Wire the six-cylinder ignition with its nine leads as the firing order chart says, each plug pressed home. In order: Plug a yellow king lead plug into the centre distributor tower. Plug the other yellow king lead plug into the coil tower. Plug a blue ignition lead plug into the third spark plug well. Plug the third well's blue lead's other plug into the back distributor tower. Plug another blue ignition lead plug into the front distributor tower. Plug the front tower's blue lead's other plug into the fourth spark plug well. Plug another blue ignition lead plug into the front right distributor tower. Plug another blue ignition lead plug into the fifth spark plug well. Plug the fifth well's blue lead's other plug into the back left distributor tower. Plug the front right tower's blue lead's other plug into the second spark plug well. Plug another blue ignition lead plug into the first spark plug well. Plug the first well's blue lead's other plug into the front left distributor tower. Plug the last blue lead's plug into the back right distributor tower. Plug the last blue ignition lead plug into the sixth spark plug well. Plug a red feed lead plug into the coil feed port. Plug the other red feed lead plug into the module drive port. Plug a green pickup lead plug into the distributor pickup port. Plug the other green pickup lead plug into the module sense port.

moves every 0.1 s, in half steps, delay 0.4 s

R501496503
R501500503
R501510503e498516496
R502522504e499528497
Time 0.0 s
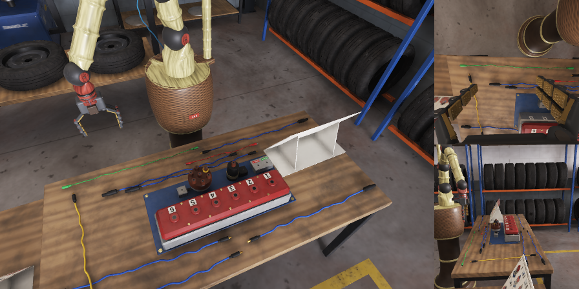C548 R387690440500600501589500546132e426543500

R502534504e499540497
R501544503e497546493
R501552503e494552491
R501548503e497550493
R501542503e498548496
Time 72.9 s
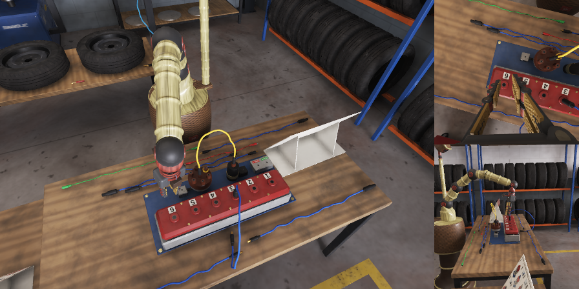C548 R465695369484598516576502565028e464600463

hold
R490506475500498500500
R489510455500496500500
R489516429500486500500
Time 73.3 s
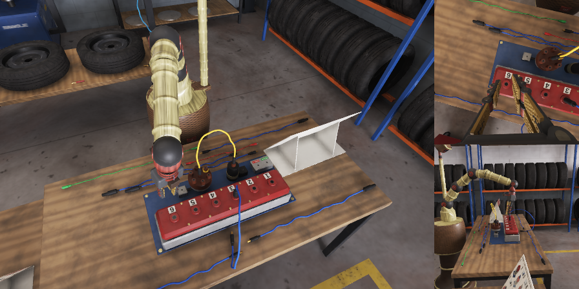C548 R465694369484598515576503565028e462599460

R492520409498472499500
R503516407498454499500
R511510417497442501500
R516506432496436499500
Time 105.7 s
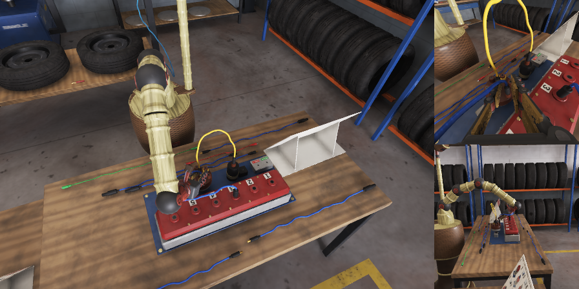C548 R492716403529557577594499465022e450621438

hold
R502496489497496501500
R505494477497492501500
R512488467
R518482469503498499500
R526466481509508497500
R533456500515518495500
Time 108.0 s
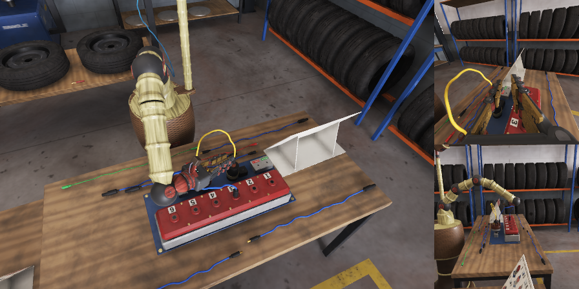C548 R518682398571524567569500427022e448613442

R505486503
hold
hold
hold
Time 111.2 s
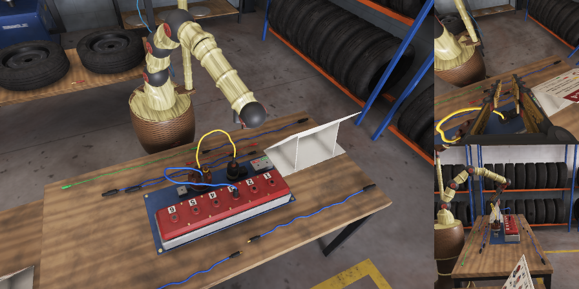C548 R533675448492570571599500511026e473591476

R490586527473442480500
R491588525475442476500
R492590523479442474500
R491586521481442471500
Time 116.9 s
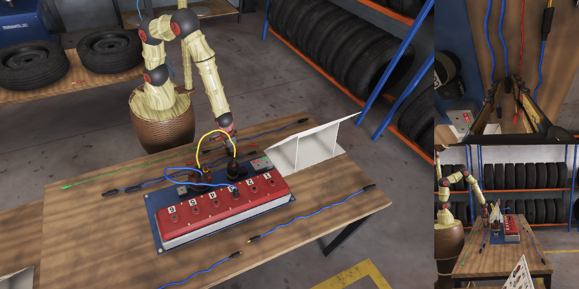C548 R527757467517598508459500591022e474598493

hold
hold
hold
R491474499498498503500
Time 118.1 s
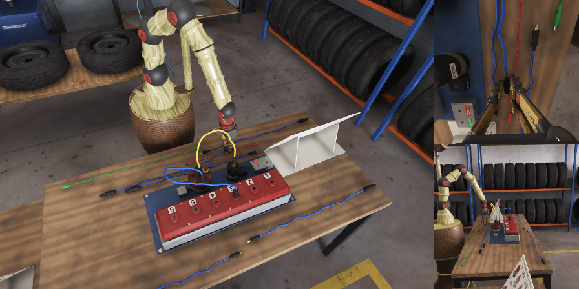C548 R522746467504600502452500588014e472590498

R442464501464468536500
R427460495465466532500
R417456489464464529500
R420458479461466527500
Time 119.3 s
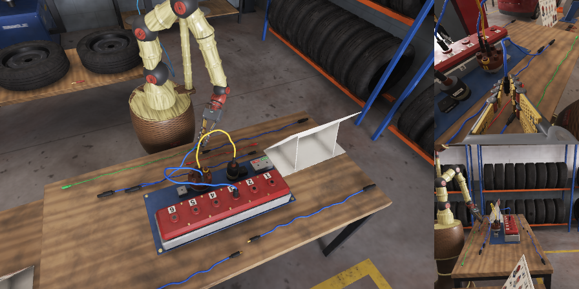C548 R489727459469557424407500537014e472589520

R507444416476484504500
R513464413487492501500
R512492422
R507514442
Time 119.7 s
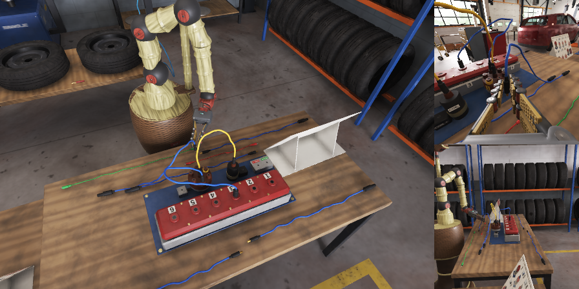C548 R482719449484528405401500517014e474596520

R501522465
R495514485
R495504497
hold
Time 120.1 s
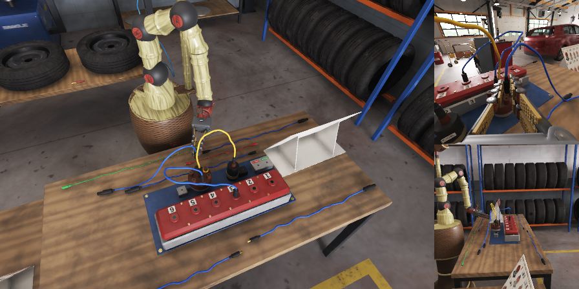C548 R485714432489520403401501512014e472598510

hold
R498498499499500502500
hold
hold
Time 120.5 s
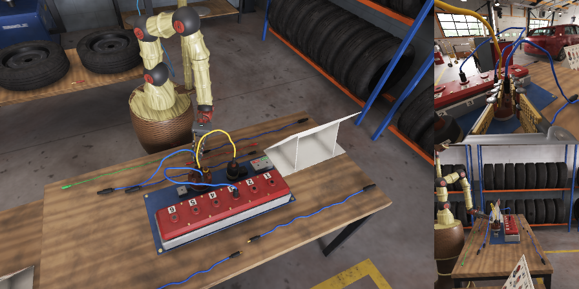C548 R485717429489520403401501511014e474601506

R496500502
R496504502
R496508502
R497510501
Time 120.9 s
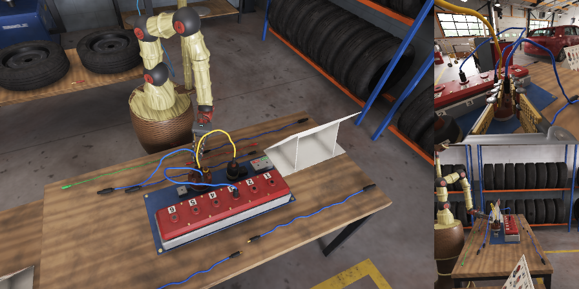C548 R485717429489519402401500511014e475601506

R497508501
R497508501
R497508501
R497508501
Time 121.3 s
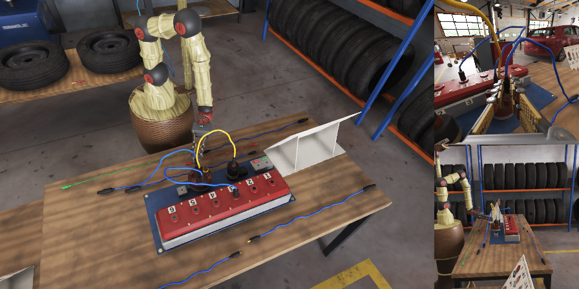C548 R485719429489519402401500511014e476602505

R497508501
R497508501
R496510499
R496512499
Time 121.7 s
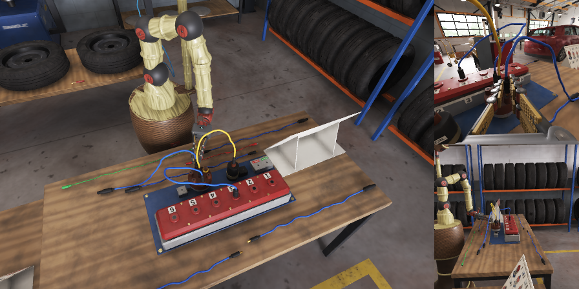C548 R485721429489519402401500511014e477604504

R496512499
R496514499
R496516499
R496518499
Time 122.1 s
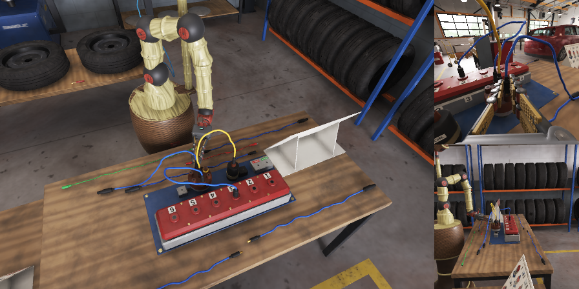C548 R485723429489519402401500511014e479606503

R496516499
R496520499
R498498499500500500500
R497498498504500501500
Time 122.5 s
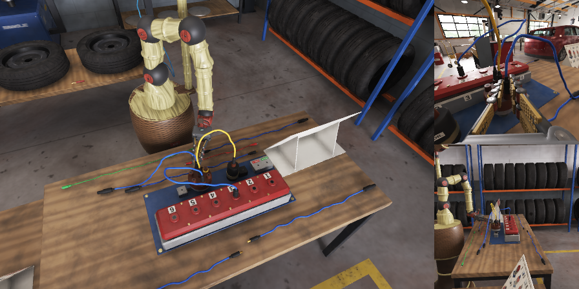C548 R485725429489518402401500511014e480609503

hold
R496498499
hold
hold
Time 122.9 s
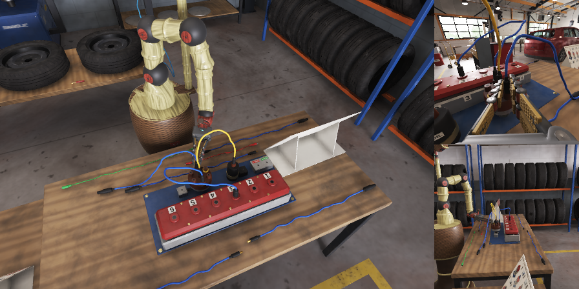C548 R485725429489517402401500511014e481610502

R496494499501500498500
R496492499
hold
hold
hold
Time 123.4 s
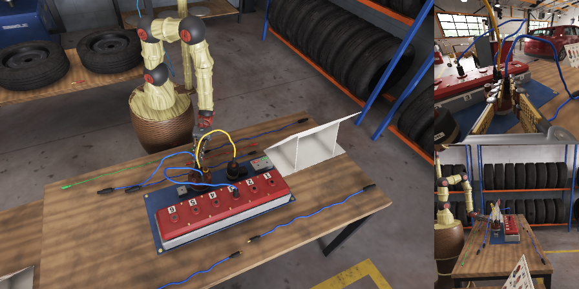C548 R485725429489519402401500511014e480608503

hold
R497502501
R497508501
R496510499
R496510499502500501510
R496504499504500501508
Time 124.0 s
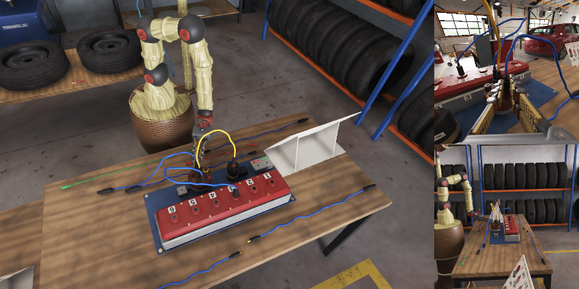C548 R485725429489520403401501511014e479607503

R496500499
R496498499
hold
hold
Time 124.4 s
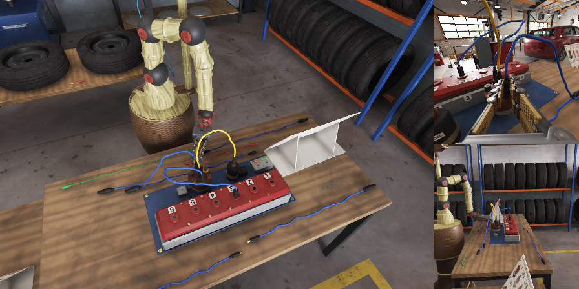C548 R485725429489517402401501511014e481609502

hold
hold
hold
R499494523
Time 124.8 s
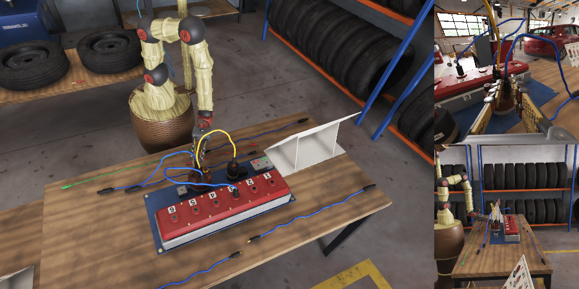C548 R485725429489519403401500511022e480608503

R498488551500502500500
R491480580503506499500
R476476592506514499500
R451476590509524497500
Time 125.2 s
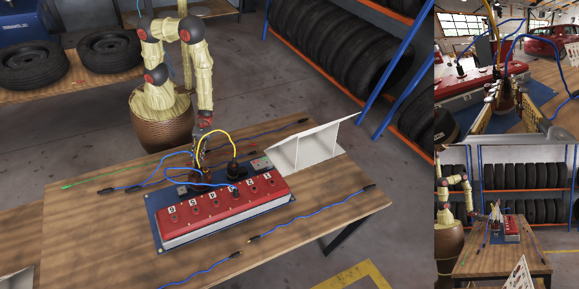C548 R485725429489520403401500511022e480608503

R430478574515534495500
R420480550518544495500
R422484533522554493500
R435488520524560489500
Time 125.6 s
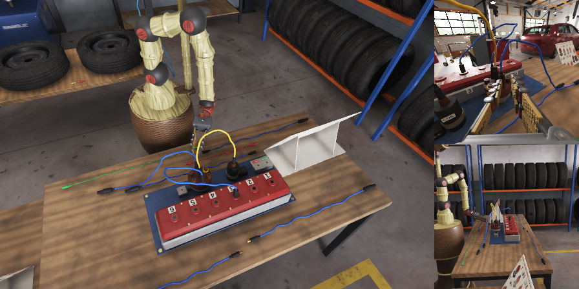C548 R482721445483522404401500517022e480603514

R451490513521562485513
R461492508520562484500
R467494507518562483500
R471494508516562482500
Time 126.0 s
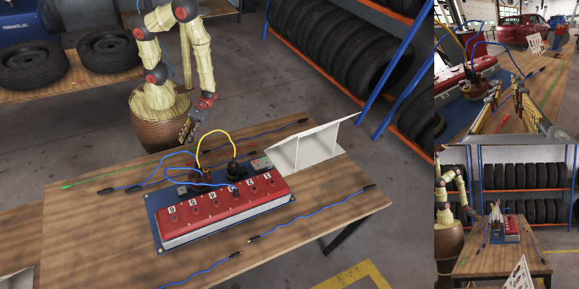C548 R467718455456535417412501547022e473594519

R474496507515562481500
R478494505511560479500
R479494503508560477500
R481494504505560477500
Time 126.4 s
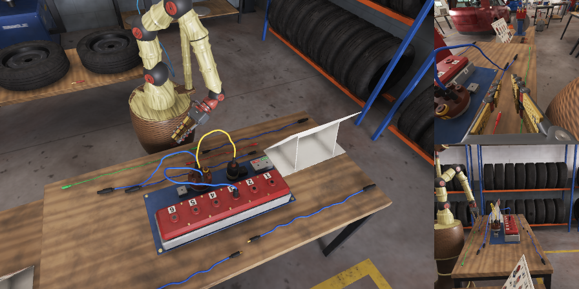C548 R460717457432551448439501580028e467587513

R483496504504560476500
R484496502501560477500
R486496500499560476500
R488496500496558476500
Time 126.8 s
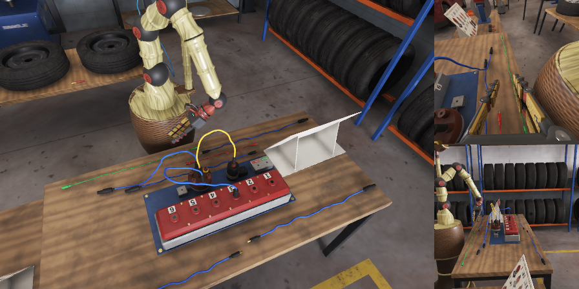C548 R456716458426565483479501598035e462584506

R488496500494558477500
R489496502491554480500
R490496501492546483500
R493496500492534487500
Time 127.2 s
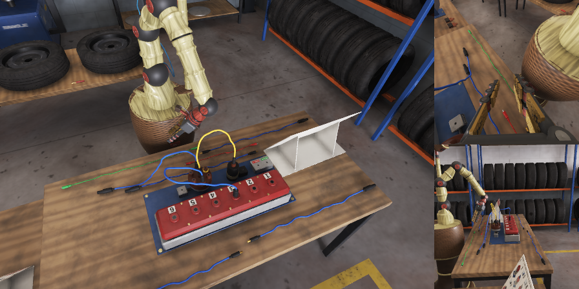C548 R454716458438577514522500598035e454582500

R496496499494524491500
hold
R498498499498504499500
R497498501
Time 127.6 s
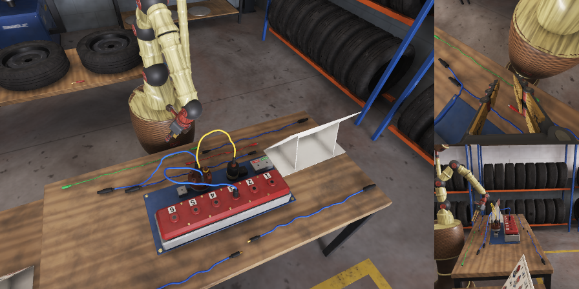C548 R452716458457586529555500583035e446580499

hold
hold
hold
B500497500
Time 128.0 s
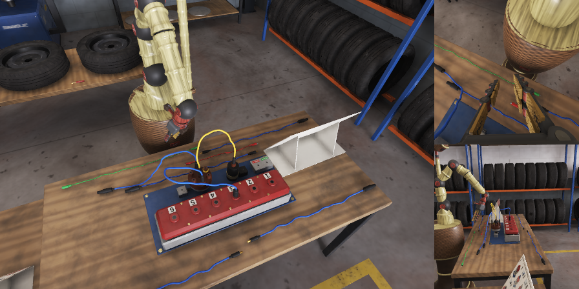C548 R452716458462588530562500579035e444579500

B499489500
B499477500
B498465500
B497454500
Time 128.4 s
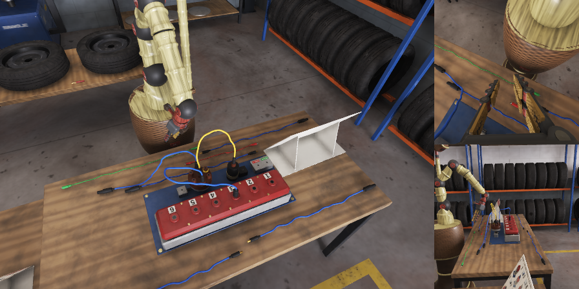C548 R452716458462587530562500579035e444579500

B497445500
B497439500
B496437500
B496437500
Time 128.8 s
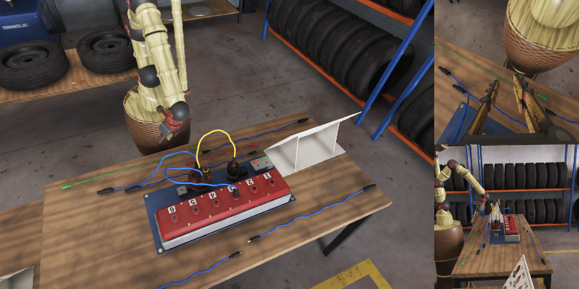C548 R442716453461587530562500579035e436579497

B496439500
B496443500
B497451500
B498462499
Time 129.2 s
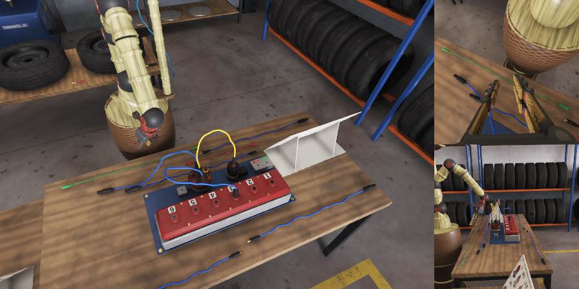C548 R419716443462587530562500579035e414579487

B498474499
B499486500
hold
hold
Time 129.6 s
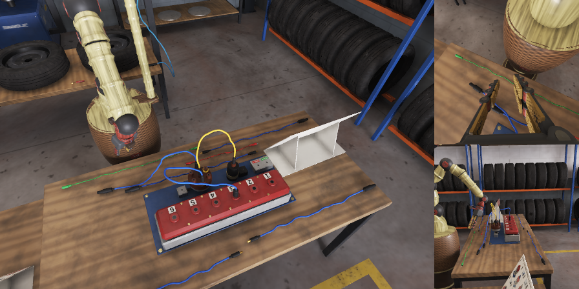C548 R398716434462588530562500579035e393579478

hold
hold
R482504488498510496500
R471510479494522494500
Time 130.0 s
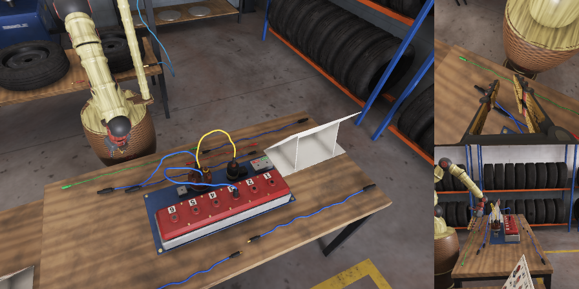C548 R394716432462588530562500579035e386579475

R469512475490538489500
R476510478484552487500
R483508482480558487500
R487506484479560489500
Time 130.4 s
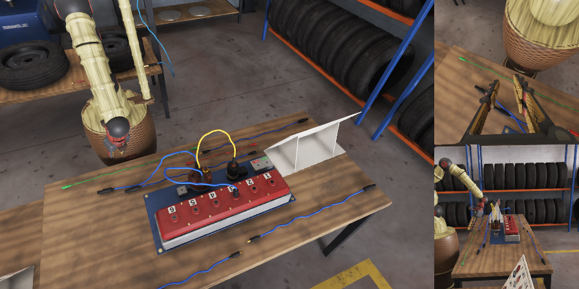C548 R393717431464588531565500576035e386579475

R488506482479560491500
R489508481481560492500
R489510481481560497500
R490510479479560499500
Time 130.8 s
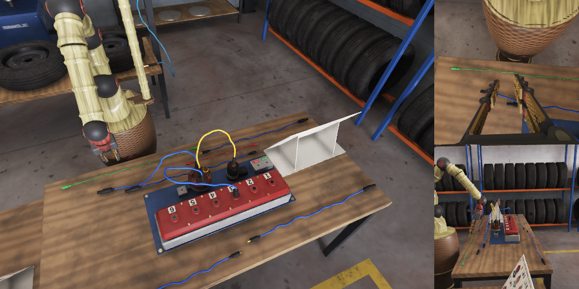C548 R389719426484594530588500547035e380579475

R490512479478560500500
R490514479477560502500
R489518476475558505500
R490522475476556508500
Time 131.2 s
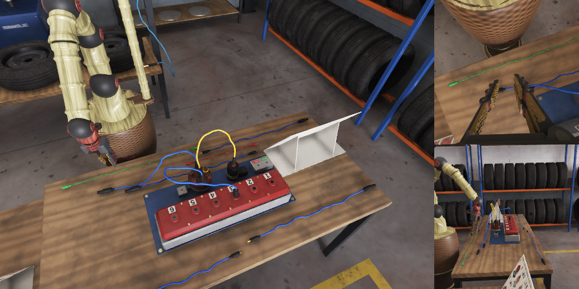C548 R386722422498598521600501505035e375578478

R490522475476550511500
R491522477481546511500
R492518483483540511500
R494518487485538512500
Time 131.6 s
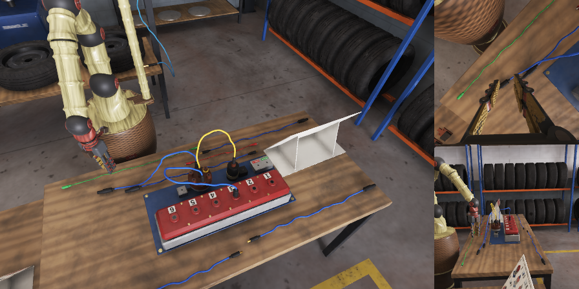C548 R384726417501600504593500463035e373578482

R495514490486536510500
R494514491488536511500
R494512491490536512500
R495514492491538513500
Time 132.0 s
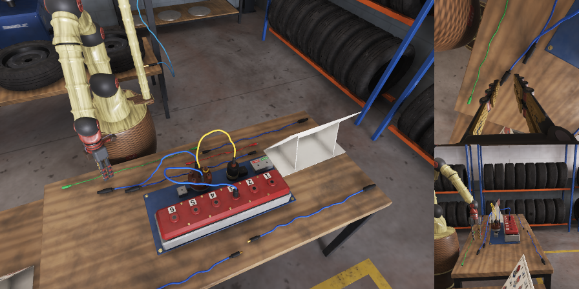C548 R383731412493599492576500435035e375579482

R495520492491540513500
R494528494492540512500
R493542496493534510500
R495552497496528509500
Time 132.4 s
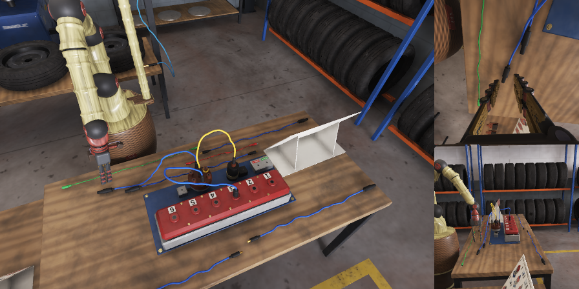C548 R382734410482598488557500418035e377583480

R496550499497518508500
R498538499
R499520502
R498506503498500499500
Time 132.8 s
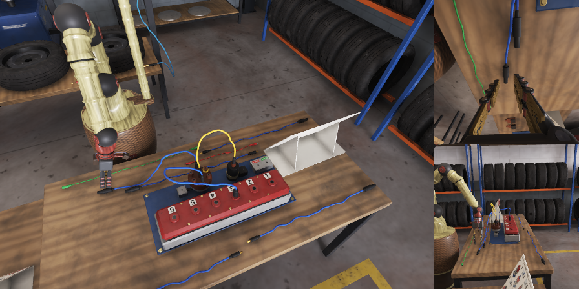C548 R381742409470595490533500406035e381589474

hold
hold
hold
R502502501
